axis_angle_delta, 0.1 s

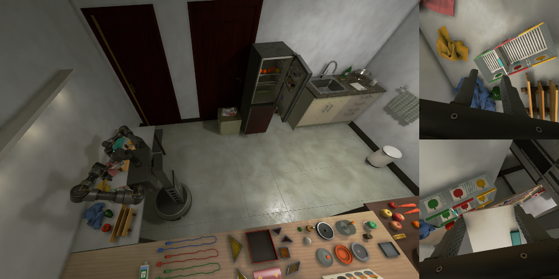R 395 -236 219, -42 72 -56, -91 -28 31, 76. L 407 -25 341, 20 -9 -98, -75 63 -21, 36. Base. Camera -473 749 1702, -11 -60 -79, -98 21 -3

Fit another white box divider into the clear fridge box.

right position: 1.2 3.6 -0.3; rotation: -0.19 0.98 -0.08 9.3; gripper: 6.6
left position: -0.1 -2.5 0.8; rotation: 0.40 -0.56 -0.72 6.2
base: 0.0 0.0 0.0
